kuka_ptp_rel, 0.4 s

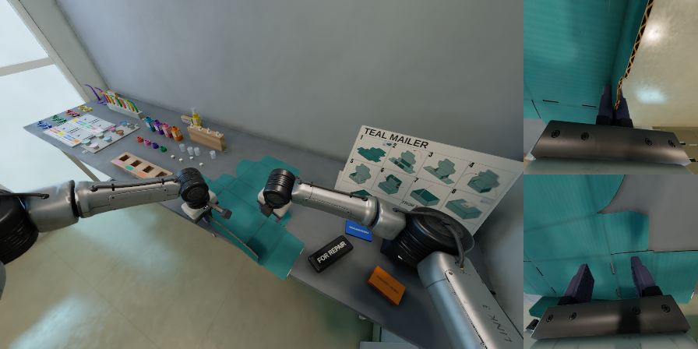R joints 78 22 -85 93 70 -83 110, 563 -33 825, 20 8 -98, -60 -78 -19, 60. L joints 100 35 -118 96 97 -67 -70, 549 192 804, 0 0 -100, -80 60 0, 2. Torso joints 203. Head 0 47. Camera 240 0 1352, 68 0 -73, 0 -100 0

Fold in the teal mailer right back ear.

R: PTP_REL {A1 0.72, A2 3.31, A3 0.24, A4 -4.99, A5 1.81, A6 9.22, A7 -20.69}
L: PTP_REL {A1 0.67, A2 0.03, A3 -0.43, A4 4.11, A5 -1.13, A6 0.45, A7 17.94}
L: GRIP(0.0)
